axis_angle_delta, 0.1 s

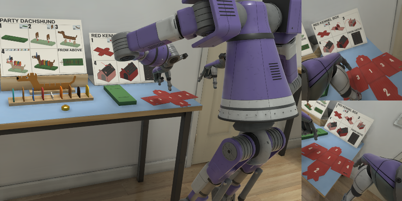R 391 -204 101, -1 18 -98, 100 3 -1, 72, tips 15 -12 123, 15 106 124, 6 43 74, -10 40 66. L 447 26 93, 0 -27 -96, -100 -3 0, 48, tips 15 -4 125, 15 -90 126, 6 -44 74, -11 -40 66. Base. Camera -802 951 578, 78 -53 -34, -53 -84 9

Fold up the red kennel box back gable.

right position: 3.1 4.4 -1.2; rotation: 0.98 -0.01 0.19 2.6; gripper: 7.2; thumb: 0.0 0.0 0.0; index: 0.0 0.0 0.0; middle: 0.0 0.0 0.0; ring: 0.0 0.0 0.0
left position: -0.1 1.3 -2.3; rotation: -1.00 0.04 0.00 3.0; gripper: 4.9; thumb: 0.0 0.1 0.0; index: 0.0 -0.1 0.0; middle: 0.0 0.0 0.0; ring: 0.1 0.0 0.0
base: 0.0 0.0 0.0
